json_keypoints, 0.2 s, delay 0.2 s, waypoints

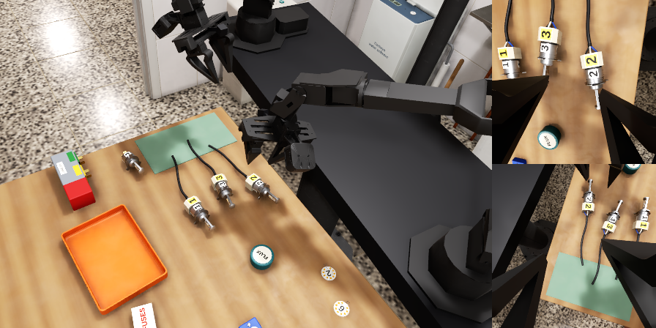R 388 -37 224, -22 47 -86, 81 57 11, 52. L 368 130 114, 24 -11 -96, -95 17 -25, 48. Camera 688 593 752, -34 -55 -76, -89 44 8
{"right": {"points": [414.1, -92.6, 326.8, 358.9, -57.3, 220.0, 417.4, -16.1, 227.6]}, "left": {"points": [339.3, 143.7, 229.3, 335.5, 135.9, 104.9, 400.2, 124.4, 122.2]}}

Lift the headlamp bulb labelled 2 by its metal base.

{"right": {"points": [433.4, -101.8, 318.5, 376.4, -49.1, 220.1, 442.7, -20.6, 223.5]}, "left": {"points": [338.5, 136.8, 203.0, 340.5, 121.6, 79.2, 405.4, 128.5, 98.1]}}
